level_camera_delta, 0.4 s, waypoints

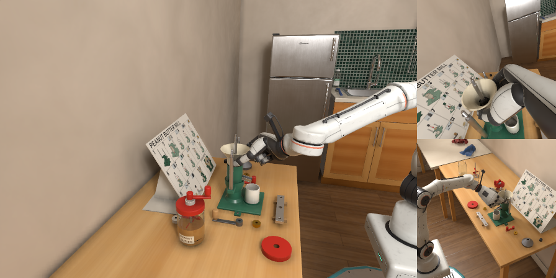R 103 389 861, -76 61 23, 29 0 96, 31, tips 20 31 176, 21 104 178, 9 64 90, -14 61 80, -31 59 72. Base. Camera 568, 0 34 94, 100 1 0

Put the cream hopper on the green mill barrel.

R501509500500500500485t502527493i504473494m500500500r500500500l501499501 B500500500
